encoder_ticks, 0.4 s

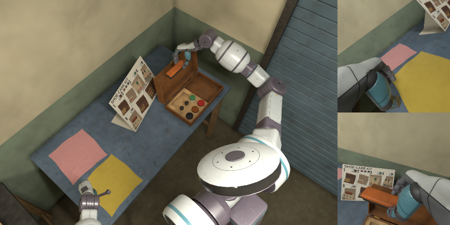R joints 66 62 -40 86 85 -69 14, 752 -437 363, -7 34 -94, 99 12 -3, 36, tips 21 28 153, 29 84 155, 6 85 154. L joints 8 70 -18 119 39 -53 41, 540 412 103, 1 -1 -100, -100 4 -1, 50, tips 21 -23 153, 30 -93 155, 5 -93 155. Torso joints 554. Base. Camera -38 343 1608, 39 -34 -85, -66 -75 0
2796,2751,1591,3028,3011,1266,2211,36,21,28,153,29,84,155,6,85,154,2137,2840,1847,3407,2491,1446,2514,50,21,-23,153,30,-93,155,5,-93,155,554,0,0,2048

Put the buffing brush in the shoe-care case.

2666,2827,1600,3098,3047,1371,2199,21,23,47,149,30,71,152,6,79,152,2139,2839,1847,3408,2491,1443,2513,50,22,-23,153,30,-93,155,5,-93,155,553,0,0,2048
